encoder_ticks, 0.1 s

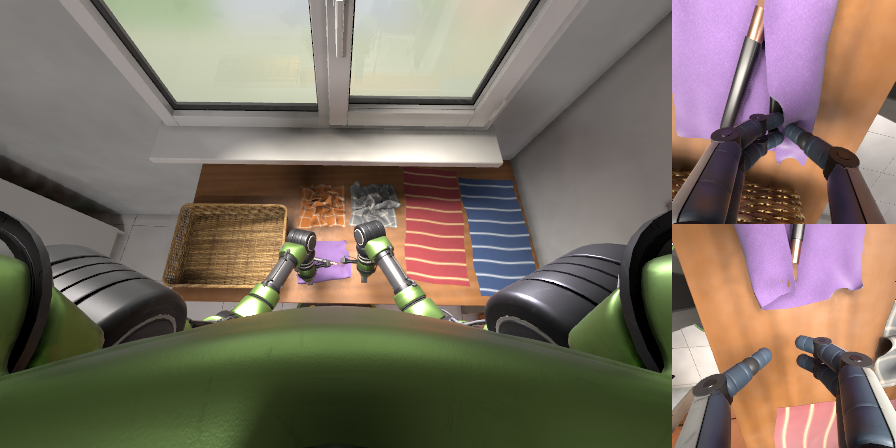R joints -26 -13 92 16 -111 27, 278 -101 84, 7 0 -100, 100 -1 7, 26, tips 0 -22 146, 12 21 147, -12 21 147. L joints -24 -11 80 19 -102 29, 266 101 31, 4 0 -100, -99 -10 -4, 0, tips 0 9 146, 12 -9 147, -12 -7 147. Torso joints 798. Base. Head 0 69. Camera 87 0 1027, 36 0 -93, 0 -100 0
1758,1897,3095,2228,785,2359,26,0,-22,146,12,21,147,-12,21,147,1772,1923,2959,2261,885,2372,0,0,9,146,12,-9,147,-12,-7,147,798,0,0,2048,2048,2830

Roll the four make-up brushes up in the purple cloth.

1758,1898,3095,2228,785,2359,26,0,-22,146,12,21,147,-12,21,147,1772,1924,2955,2261,887,2372,0,0,8,146,12,-4,147,-12,-2,147,797,0,0,2048,2047,2830
